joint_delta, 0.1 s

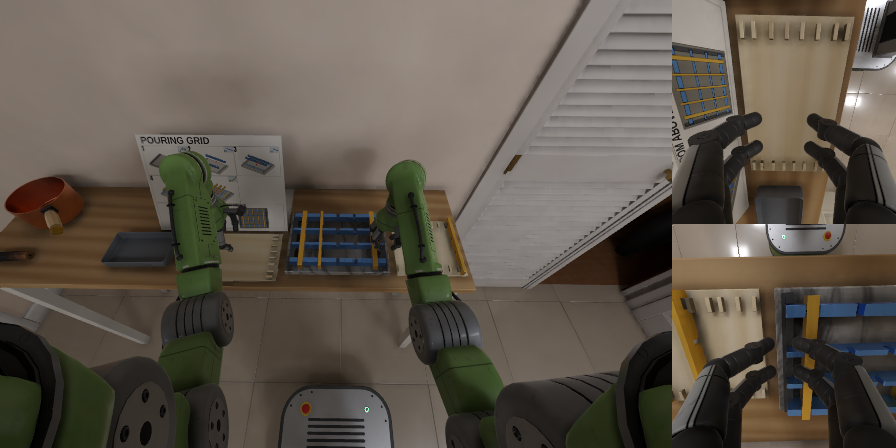R joints -6 -4 64 51 56 -142 -28, 530 -144 66, 1 1 -100, 0 100 1, 19, tips 18 -18 146, 18 17 147, -18 18 146, -18 -18 146. L joints 15 1 56 58 114 155 98, 523 321 88, 0 0 -100, -100 0 0, 50, tips 19 33 147, 18 -33 147, -18 -33 147, -18 33 147. Torso joints 761. Base. Camera 108 2 719, 60 1 -80, 1 -100 0

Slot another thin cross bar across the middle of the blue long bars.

R563491502512503489444501t500500500i500500500m500500500r500500500 Lt500500500i500500500m500500500r500500500 B500500500
